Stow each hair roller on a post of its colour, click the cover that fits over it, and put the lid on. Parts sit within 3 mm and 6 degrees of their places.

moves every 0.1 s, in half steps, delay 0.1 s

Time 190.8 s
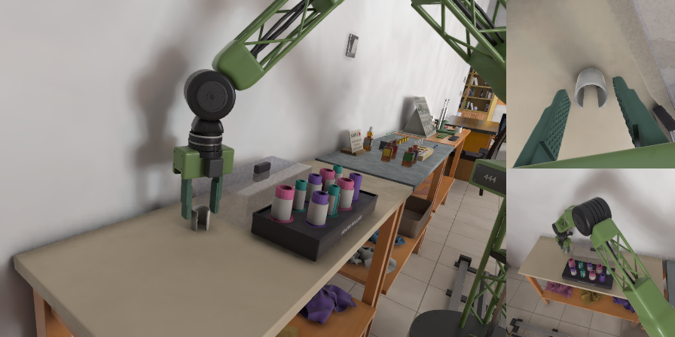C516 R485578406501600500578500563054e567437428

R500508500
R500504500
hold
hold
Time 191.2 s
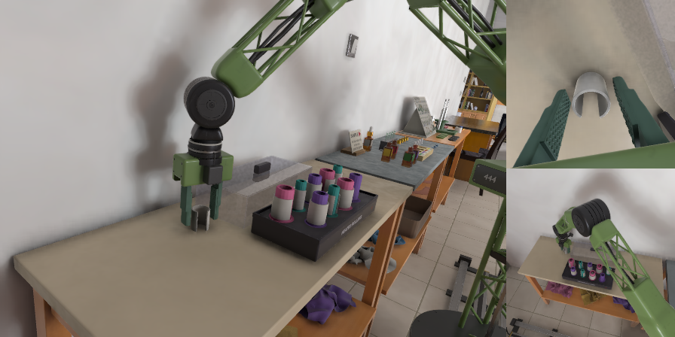C516 R485580406500600500578500563054e567438427

R500500500501500502473
hold
hold
hold
hold
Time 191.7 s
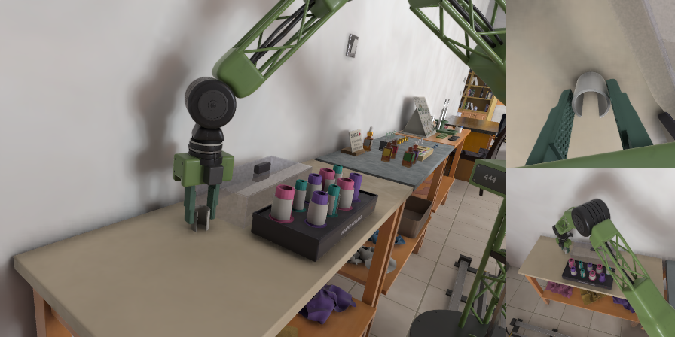C516 R485580406499600500578500563037e567437427

hold
R500492500
R500478500
R500452500
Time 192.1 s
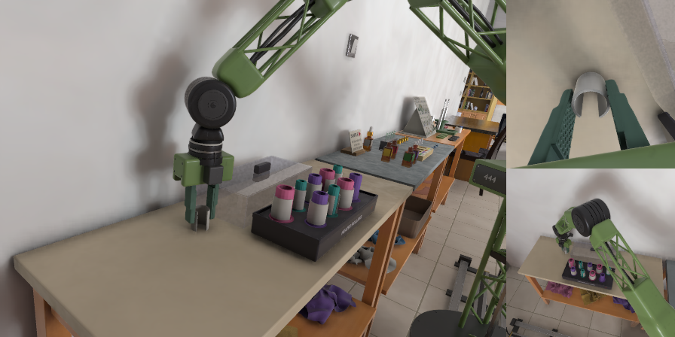C516 R485579406499600500578500563037e568436427

R500422500
R514400506500498500500
R539392518499494498500
R568406532499492498500
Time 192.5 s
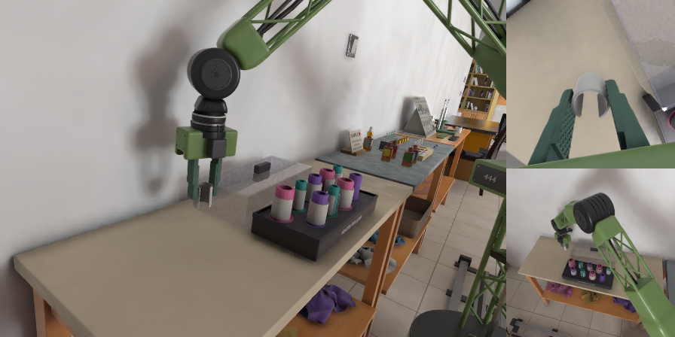C516 R487561407499600500577500564037e576422430

R596436542500490500500
R612466548500490500500
R618484553499490498500
R620494554501490498500
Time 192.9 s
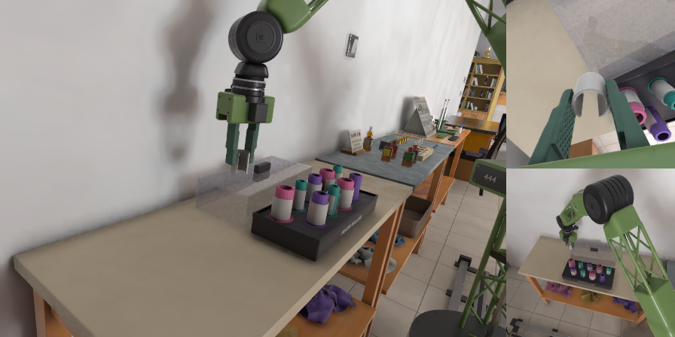C516 R508548416499600500572501569037e591402437

R621498556501490498500
R621498556501490498500
R621498556499490498500
R622498553499488498500
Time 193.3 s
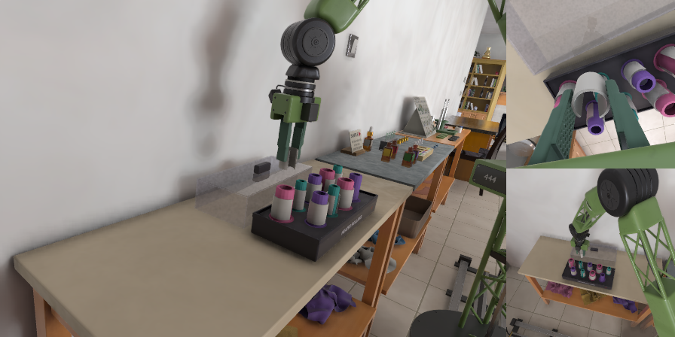C516 R535548428499600500567501574037e603389443

R620498554501490498500
R613500552502492499500
R603502547500492500500
R587506539499494498500
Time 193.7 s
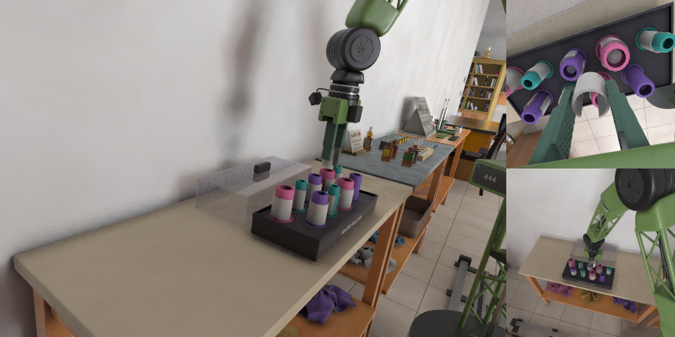C516 R560547439499600500561501579037e613379449

R567512530
R546514522
R527514513
R512512505
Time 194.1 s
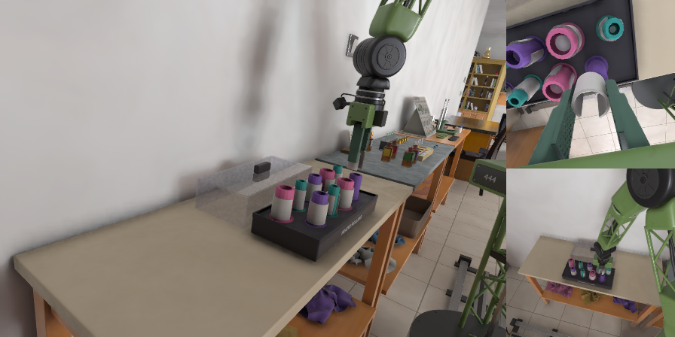C516 R574549445500600500560501580037e614378451

hold
hold
hold
R500506500
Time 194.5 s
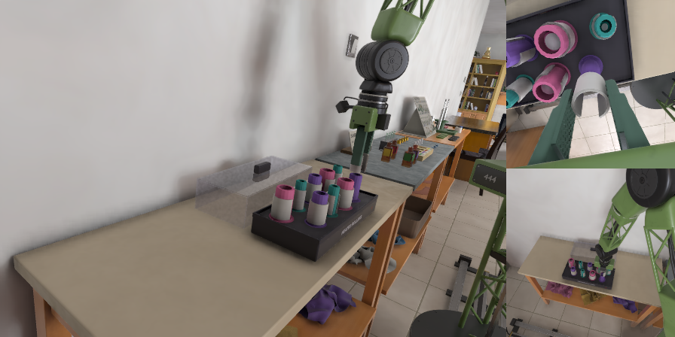C516 R575551445500600500560500580037e614379451

R500512500
R498516501
R498518501
R500528500
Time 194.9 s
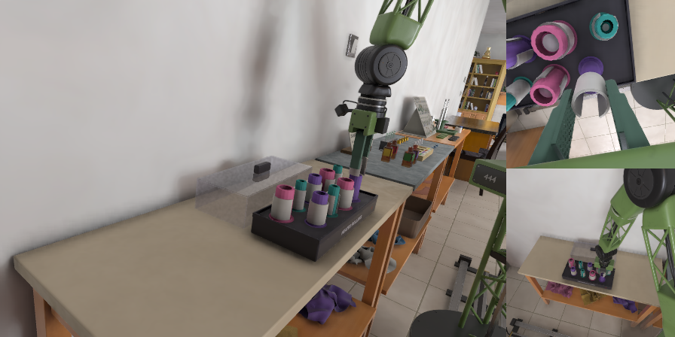C516 R574554445500600500560500580037e611381451

R500540500
R500550500
R500554500
R498544501
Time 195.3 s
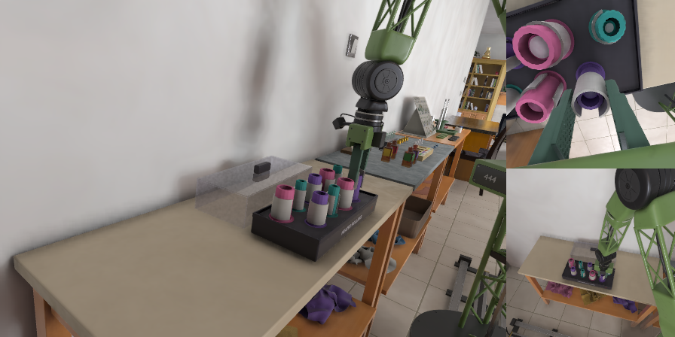C516 R575564445500600500560500580037e602388450

R500530500
R500522500
R500522500
R500522500
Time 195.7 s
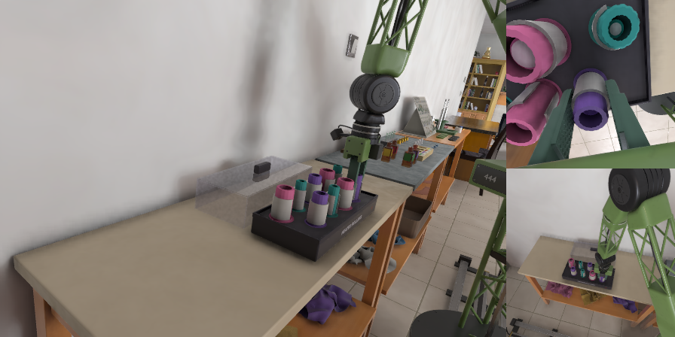C516 R575568445500600500560500580037e598392449

R500526500
R500526500
R500520500
R500508500
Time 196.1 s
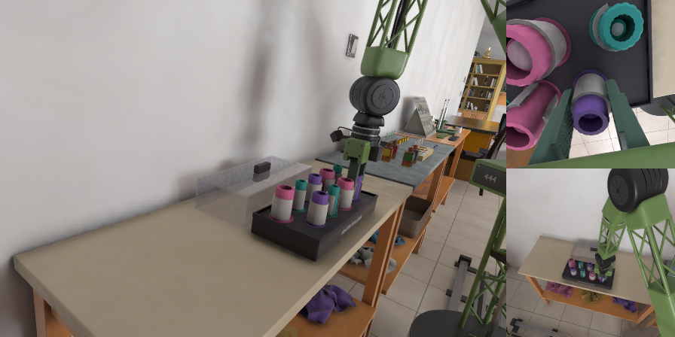C516 R575569445500600500560500580036e597393449

R500498500
R500496500
hold
hold
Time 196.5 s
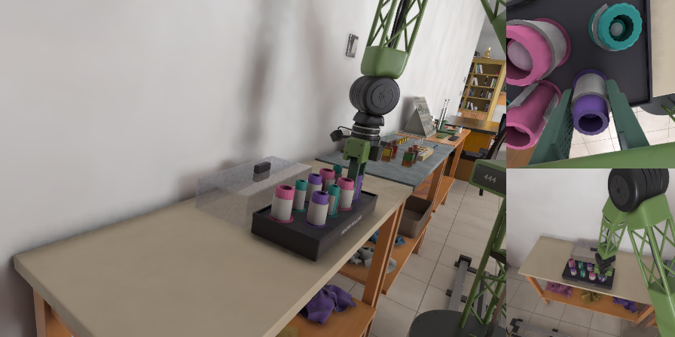C516 R575569445500600500560500580036e597392449

hold
R500500500502500499510
hold
hold
hold
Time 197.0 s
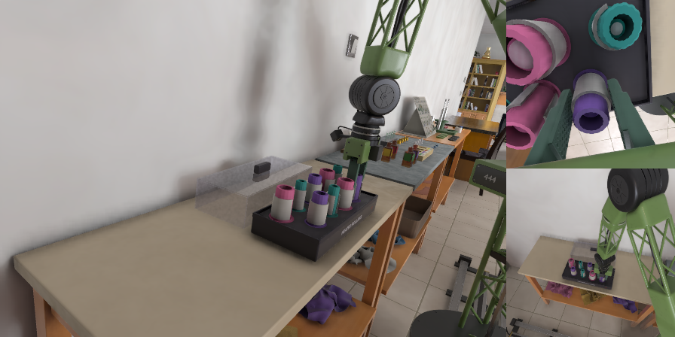C516 R575569445500600500560500580047e597392449

R500492500
R500480500
R500456500
R500428500
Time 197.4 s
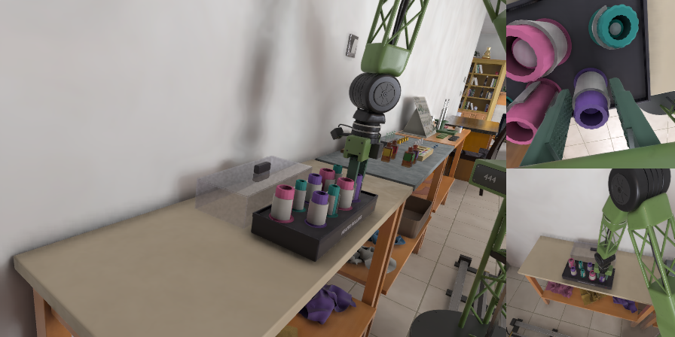C516 R575566445500600500560500580047e602388449

R482416503498508501500
R448428507498524501500
R424456512500542500500
R419482514502560499500
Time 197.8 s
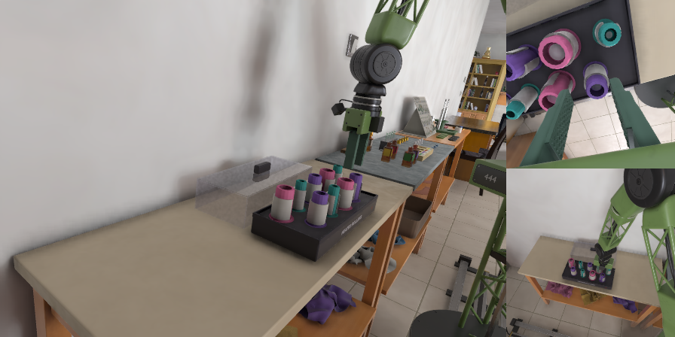C516 R567550447500600500569500572047e612380453

R419500514500568500500
R419508514500570500500
R420508513500572500500
R420510513501572502500
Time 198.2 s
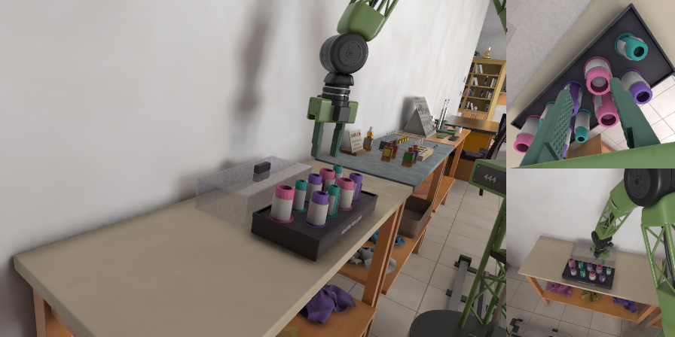C516 R549549450500600500596500528047e604386456

R420512513501570502500
R422512511500568500500
R424514512500566500500
R431514512501560502500
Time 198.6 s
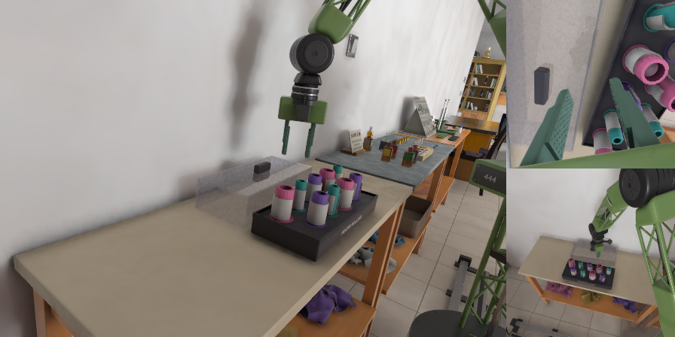C516 R532552453501600500597499476047e595394458

R438514510501546502500
R444518508501530502500
R456520507501518502500
R476518503
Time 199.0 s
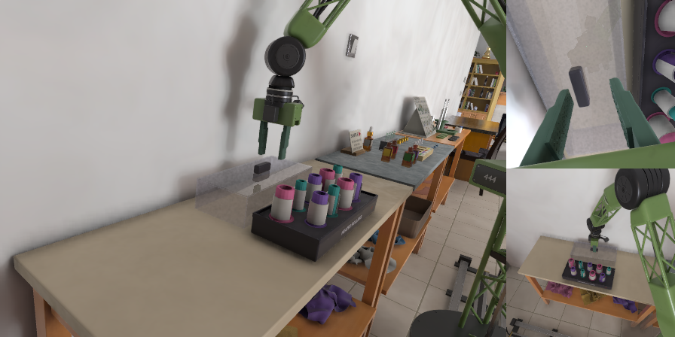C516 R519555455500600500585500447047e588401459

R490512501
hold
hold
hold
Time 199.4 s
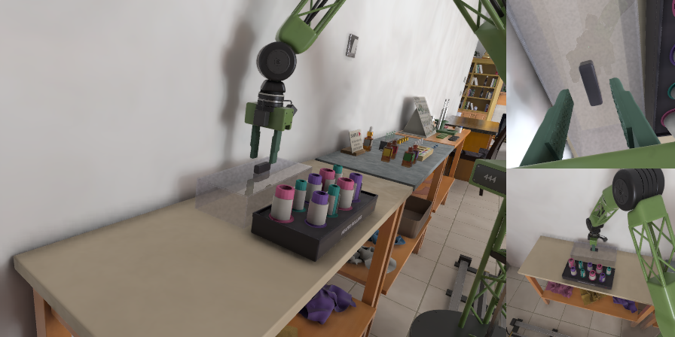C516 R517558455500600500584500446047e587402459

R502510499498500501489
R502522499
R502532499
R502534499
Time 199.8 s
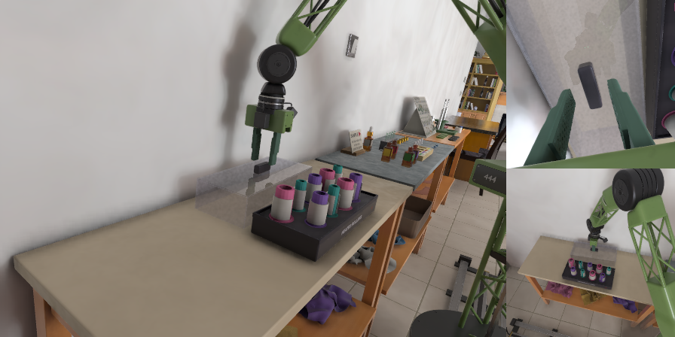C516 R517561455500600500584500446036e585405459

R500526500
R500516500
hold
hold
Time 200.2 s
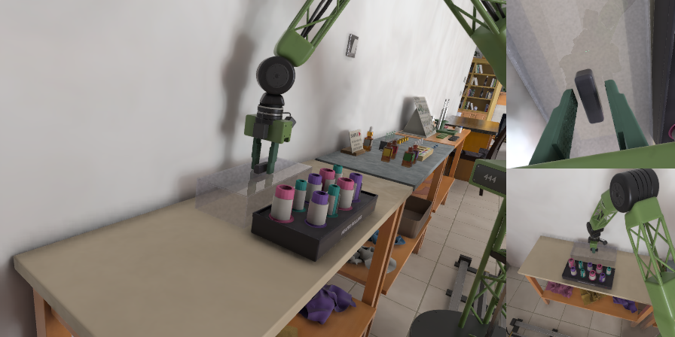C516 R517566455500600500584500446036e583407459

hold
R500500500500500500473
hold
hold
hold
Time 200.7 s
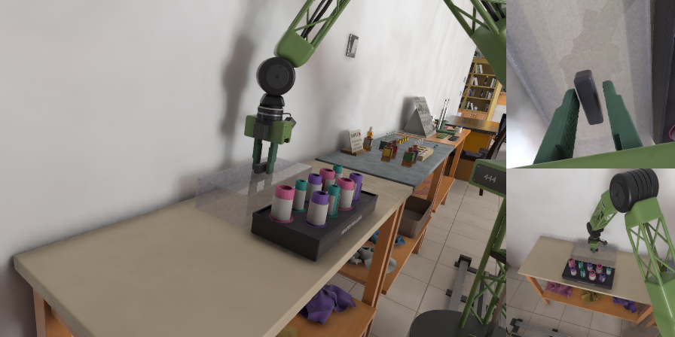C516 R517566455500600500584500446019e583407459

hold
hold
R500496500
R500488500
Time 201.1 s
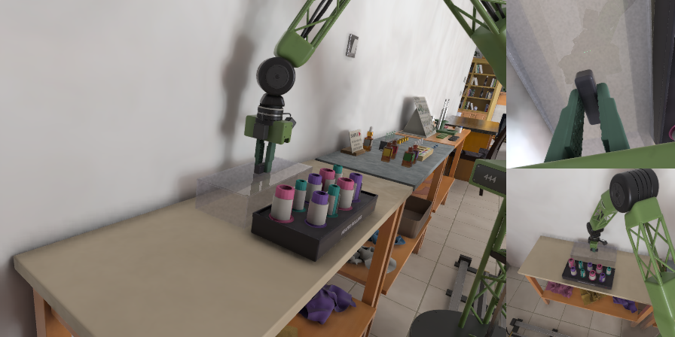C516 R517566455500600500584500446017e583407459

R500470500
R500450500
R500428500500502500500
R500412500
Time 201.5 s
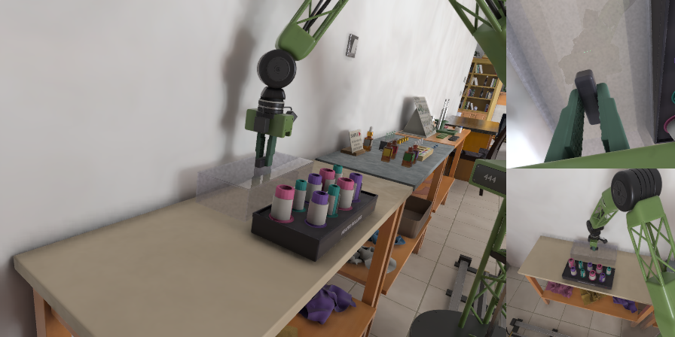C516 R517558455500600500584500445017e588401459

R510404493500502500500
R526404482500504500500
R545418468
R564440456500502500500
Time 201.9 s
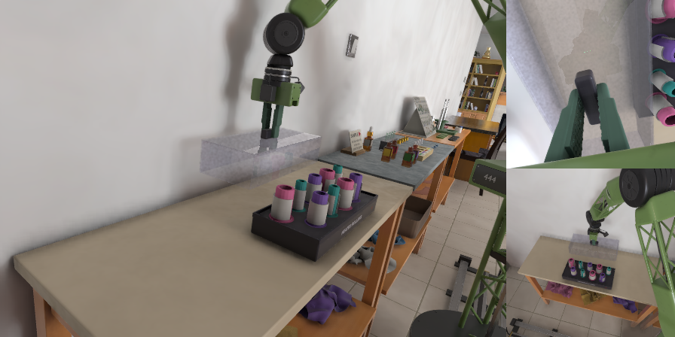C516 R521538452500600500582500443017e601388458

R576464446500504500500
R583482442
R583496442499502498500
R578500446499502498500
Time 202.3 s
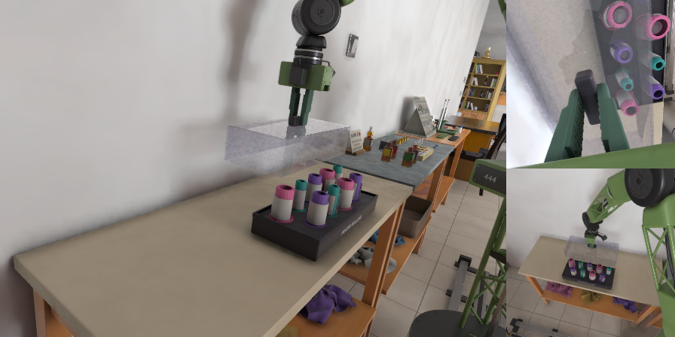C516 R538531440499600500581501442017e613379450

R567506453499502498500
R554510463500502500500
R536514475
R521512486
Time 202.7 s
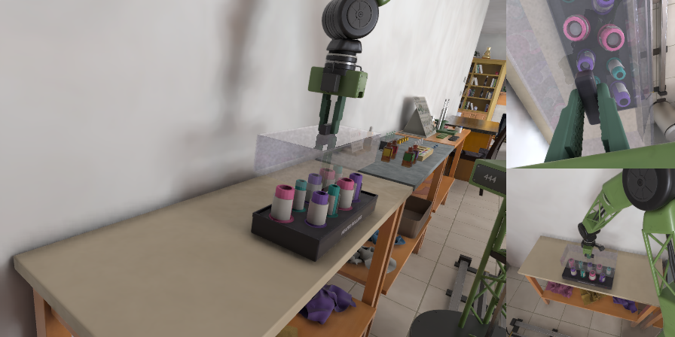C516 R551533431499600500580500440017e618376445

R508508493
hold
hold
hold
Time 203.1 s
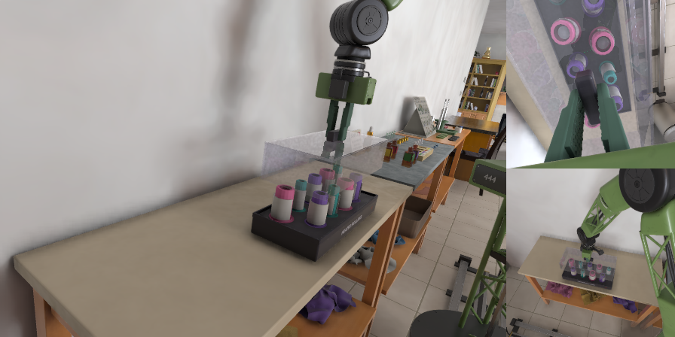C516 R553535429500600500580500440017e618377444

R501510502
R502522501
R502534499
R500538500
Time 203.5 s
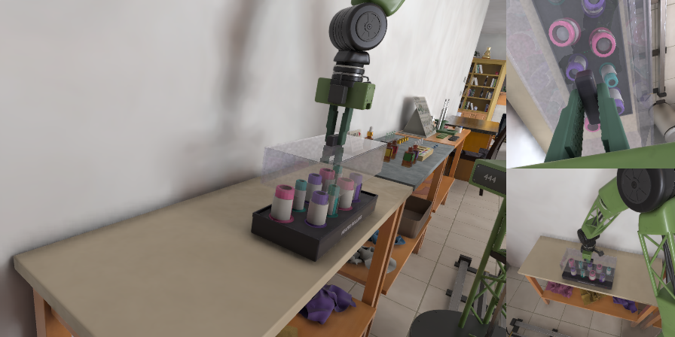C516 R553540430500600500580500440017e615379444

R500540500
R500538500
R502534499
R500530500
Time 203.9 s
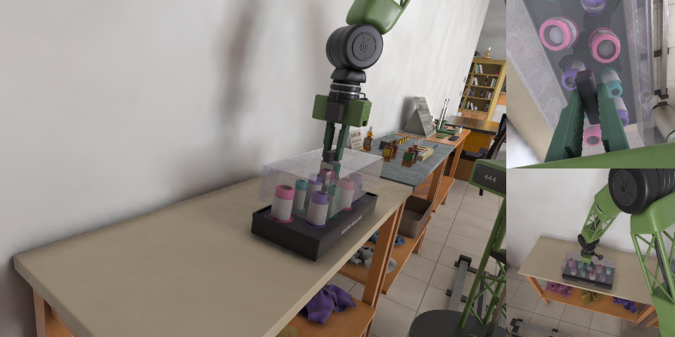C516 R553548430500600500580500440017e608384442

R500526500
R500520500
R500514500
R500512500
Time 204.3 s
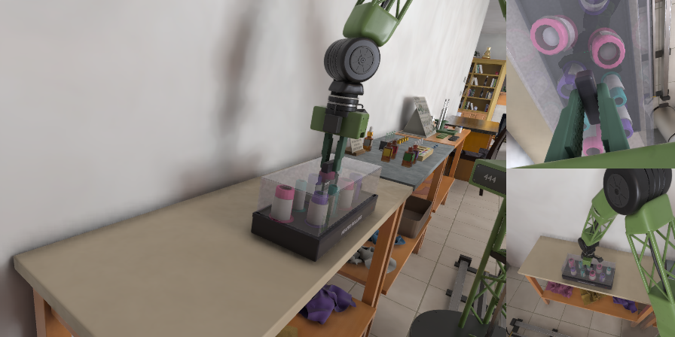C516 R553554430500600500580500440017e605387441

R500508500
R500504500
R500504500
R500506500
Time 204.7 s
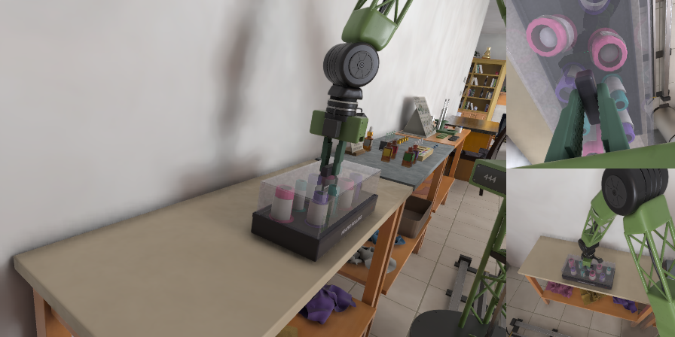C516 R553555430500600500580500440017e604388441

hold
hold
R500502500
R500500500
R500498500
hold
hold
R500500500500500500514
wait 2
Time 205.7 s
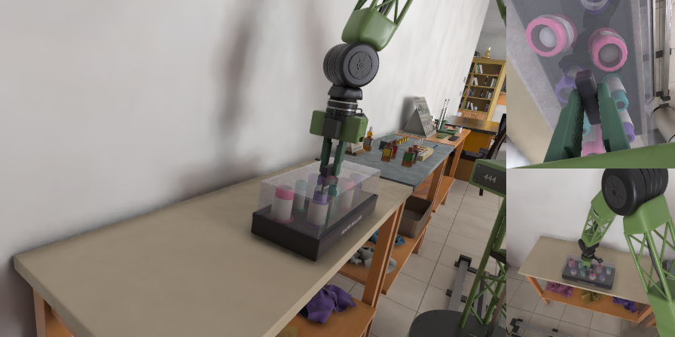C516 R553555429500600500580500440028e604388441

hold
R500492500
R500478500
R500456500
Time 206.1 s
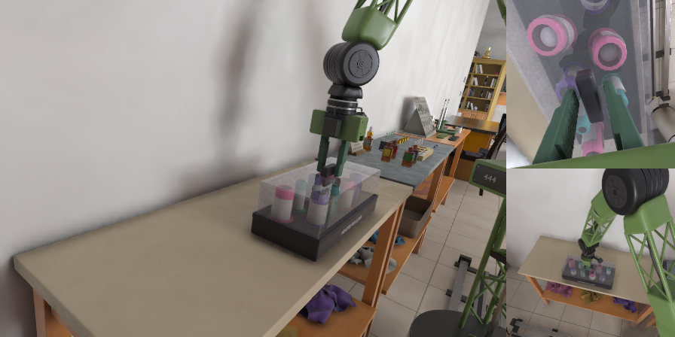C516 R553553429500600500580500440032e605387441

R500432500
R500422500
R502428501
R500448500
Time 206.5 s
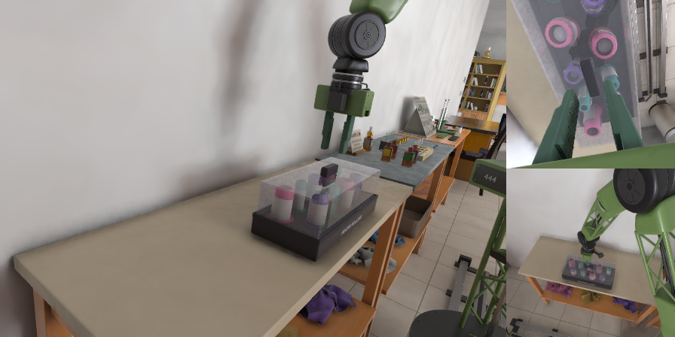C516 R553538430500600500580500440032e616378444

R500466500
R500482500
hold
hold
